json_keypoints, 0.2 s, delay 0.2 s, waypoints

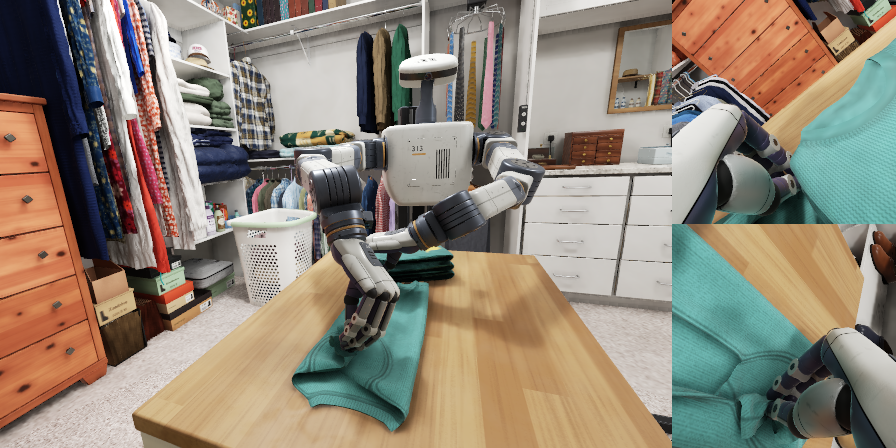R 779 -271 28, 22 -36 -91, 53 82 -20, 0, tips 15 40 125, 22 52 126, 4 50 126, -13 47 121, -28 49 109. L 556 -234 23, -9 -36 -93, 32 87 -37, 0, tips 15 -40 125, 21 -53 126, 5 -48 126, -13 -47 122, -27 -49 109. Base. Camera 1159 -267 282, -97 -6 -22, -5 100 -5
{"right": {"points": [753.3, -227.3, 136.6, 774.1, -278.8, 29.8, 784.8, -262.4, 25.8], "thumb": [15.4, 39.5, 125.1], "index": [21.7, 51.7, 126.0], "middle": [4.2, 49.6, 126.4], "ring": [-12.7, 46.8, 121.4], "little": [-27.8, 48.7, 109.4]}, "left": {"points": [567.1, -191.2, 134.9, 559.3, -225.6, 19.7, 552.9, -243.0, 27.1], "thumb": [15.4, -40.3, 124.7], "index": [21.5, -52.5, 126.2], "middle": [4.6, -48.2, 125.9], "ring": [-12.5, -47.4, 121.9], "little": [-27.2, -48.6, 109.5]}, "base": [0.0, 0.0, 0.000]}

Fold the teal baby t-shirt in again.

{"right": {"points": [755.5, -223.7, 140.7, 764.6, -291.8, 37.8, 797.2, -242.1, 25.6], "thumb": [15.4, 14.2, 124.4], "index": [21.3, 79.3, 125.6], "middle": [4.2, 75.6, 125.4], "ring": [-13.7, 79.0, 122.8], "little": [-28.1, 80.3, 109.5]}, "left": {"points": [568.8, -186.1, 140.8, 563.6, -212.7, 22.3, 551.3, -246.3, 36.7], "thumb": [15.2, -25.8, 123.9], "index": [20.8, -65.6, 124.4], "middle": [3.7, -66.2, 125.5], "ring": [-13.0, -65.7, 121.9], "little": [-27.8, -68.7, 109.5]}, "base": [-0.1, 0.0, 0.000]}
